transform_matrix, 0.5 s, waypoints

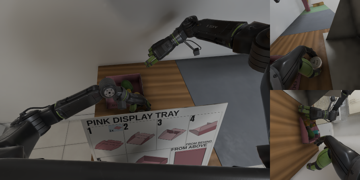R 590 -78 134, 37 37 -85, -72 70 -1, 78, tips 15 0 124, 23 93 126, 6 93 125, -10 40 66, -21 39 60. L 325 -21 22, -37 -20 -91, -46 89 -1, 42, tips 15 -19 124, 24 -75 125, 6 -76 125, -10 -40 60, -21 -40 54. Base. Head 2 56. Camera 95 2 575, 56 2 -83, 3 -100 0
right matrix: -0.588 -0.718 0.372 0.590 -0.614 0.696 0.372 -0.078 -0.526 -0.010 -0.850 0.134; gripper: 0.078; thumb: 0.015 0.000 0.124; index: 0.023 0.093 0.126; middle: 0.006 0.093 0.125; ring: -0.010 0.040 0.066; little: -0.021 0.039 0.060
left matrix: -0.809 -0.461 -0.366 0.325 -0.417 0.888 -0.196 -0.021 0.415 -0.006 -0.910 0.022; gripper: 0.042; thumb: 0.015 -0.019 0.124; index: 0.024 -0.075 0.125; middle: 0.006 -0.076 0.125; ring: -0.010 -0.040 0.060; little: -0.021 -0.040 0.054
base: 0.000 0.000 0.000
head: 0.034 0.973

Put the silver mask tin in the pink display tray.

right matrix: -0.588 -0.718 0.372 0.590 -0.615 0.696 0.371 -0.078 -0.526 -0.010 -0.851 0.134; index: 0.023 0.093 0.125; middle: 0.006 0.094 0.125; ring: -0.010 0.040 0.065
left matrix: -0.801 -0.477 -0.362 0.329 -0.431 0.879 -0.203 -0.015 0.415 -0.007 -0.910 0.097; gripper: 0.027; thumb: 0.017 -0.040 0.119; index: 0.023 -0.064 0.123; middle: 0.006 -0.065 0.122; ring: -0.010 -0.042 0.056; little: -0.021 -0.041 0.051
